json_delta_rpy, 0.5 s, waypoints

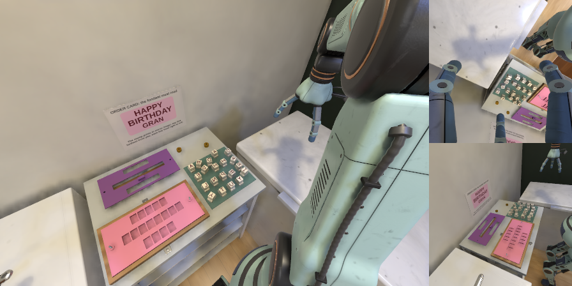R 253 -338 1157, 0 0 -100, 0 100 0, 142, tips 0 -82 147, 71 41 147, -71 41 147. Base. Camera 37 165 1544, 56 -39 -73, -57 -82 0

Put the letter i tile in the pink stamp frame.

{"arm": {"position": {"x": 9.1, "y": 10.8, "z": -17.1}, "rotation": {"roll": 0.0, "pitch": 0.0, "yaw": -7.7}, "grip": 0.78, "thumb": {"thumb_x": 0.0, "thumb_y": 17.2, "thumb_z": -0.2}, "index": {"index_x": -18.5, "index_y": -10.3, "index_z": -0.1}, "middle": {"middle_x": 18.5, "middle_y": -10.3, "middle_z": -0.1}}, "base": {"forward": 0.0, "left": -0.1, "turn_left": 0.0}}
